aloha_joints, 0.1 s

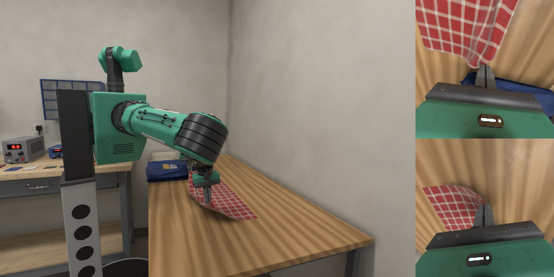R joints 67 84 -97 140 -121 72 -11, 340 -357 86, 10 -2 -100, -95 29 -10, 3. L joints 87 25 -110 116 72 -71 -12, 465 42 87, 10 -2 -99, -95 29 -10, 2. Torso joints 677. Base. Camera -98 -1018 477, 54 83 -15, 84 -55 1
[1.522, 0.431, -1.917, 2.016, 1.252, -1.244, -0.204, 0.02, 1.167, 1.467, -1.695, 2.445, -2.120, 1.250, -0.194, 0.03, 0.677, 0.000, 0.000, 0.000]

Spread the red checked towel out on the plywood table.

[1.522, 0.431, -1.917, 2.017, 1.252, -1.244, -0.204, 0.00, 1.167, 1.467, -1.695, 2.445, -2.120, 1.250, -0.194, 0.02, 0.677, 0.000, 0.000, 0.000]
